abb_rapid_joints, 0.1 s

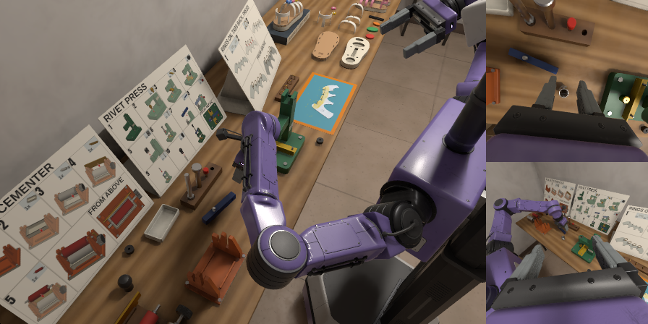R joints 149 70 100 128 111 74 -3, 290 -88 1206, 48 75 -46, 86 -51 6, 94. L joints 126 66 63 120 62 97 36, 481 268 864, 26 4 -97, 24 -97 2, 41. Torso joints 579. Base. Camera 51 756 1649, 43 -50 -75, -75 -66 0
T_ROB_R: MoveAbsJ [148.9,70.1,100.4,127.7,111.4,74.0,-2.9], vmax, fine, tool0;
T_ROB_R: g_MoveTo 94.0;
T_ROB_L: MoveAbsJ [125.7,65.9,63.1,120.2,62.2,97.4,36.4], vmax, fine, tool0;
T_ROB_L: g_MoveTo 41.1;
Set_torso [578.8];
Set_base [0.0,0.0,0.0];

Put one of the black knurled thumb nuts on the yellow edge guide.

T_ROB_R: MoveAbsJ [148.9,70.0,100.4,127.7,111.3,74.0,-2.8], vmax, fine, tool0;
T_ROB_L: MoveAbsJ [127.9,74.5,59.6,118.8,56.3,95.5,28.2], vmax, fine, tool0;
